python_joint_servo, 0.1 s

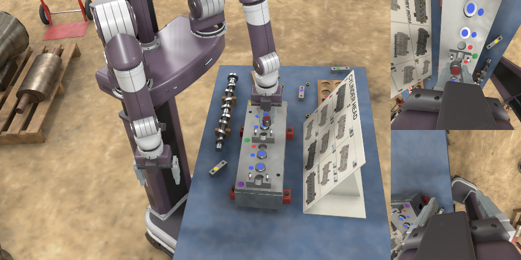R joints 33 20 31 123 1 6 18, 283 -334 231, 1 0 -100, -79 -61 0, 94. L joints -21 35 19 109 -2 17 -37, 390 62 223, 0 1 -100, -87 -50 -1, 28. Torso joints 896. Base. Camera 975 -797 1196, -53 49 -69, 75 65 -12
right.servo_j([0.579, 0.350, 0.548, 2.140, 0.016, 0.096, 0.323])
right.gripper.move(0.094)
left.servo_j([-0.371, 0.610, 0.328, 1.902, -0.036, 0.305, -0.641])
left.gripper.move(0.028)
torso.move(0.896)
base.move(0.000, 0.000, 0.000)

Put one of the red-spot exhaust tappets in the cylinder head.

right.servo_j([0.578, 0.349, 0.548, 2.140, 0.019, 0.097, 0.320])
left.servo_j([-0.439, 0.673, 0.317, 1.827, -0.003, 0.324, -0.605])
left.gripper.move(0.017)
